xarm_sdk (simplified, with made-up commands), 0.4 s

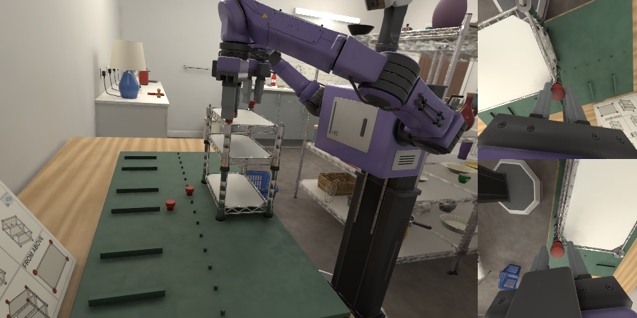R 434 -129 298, 0 0 -100, 97 25 0, 36. L 594 95 293, 0 0 -100, 59 81 1, 24. Base. Camera 838 724 407, -39 -87 -32, -92 37 10
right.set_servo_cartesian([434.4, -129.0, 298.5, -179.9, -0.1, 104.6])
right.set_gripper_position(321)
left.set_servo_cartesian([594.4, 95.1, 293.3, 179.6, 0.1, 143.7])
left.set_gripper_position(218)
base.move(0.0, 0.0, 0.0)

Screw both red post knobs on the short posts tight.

right.set_servo_cartesian([433.6, -129.5, 293.5, -179.9, -0.3, 104.6])
left.set_servo_cartesian([593.7, 94.4, 293.2, 179.8, 0.1, 143.7])
left.set_gripper_position(2)
